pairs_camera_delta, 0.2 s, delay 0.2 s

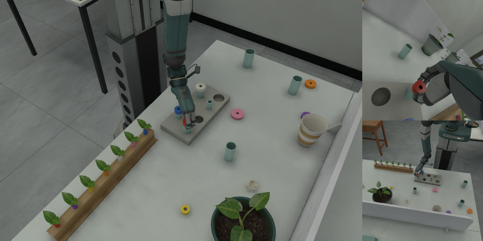R 24 1 1114, 2 72 70, 25 67 -70, 30, tips 15 25 124, 24 69 126, 6 70 125. Base. Camera 938, 0 -65 -76

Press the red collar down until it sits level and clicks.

position x=+0 y=+1 z=+0 rotation rx=+5.4 ry=-0.5 rz=+1.2 grip=-14 thumb thumb_x=+1 thumb_y=+12 thumb_z=-3 index index_x=-1 index_y=-6 index_z=-2 middle middle_x=+0 middle_y=-6 middle_z=-2
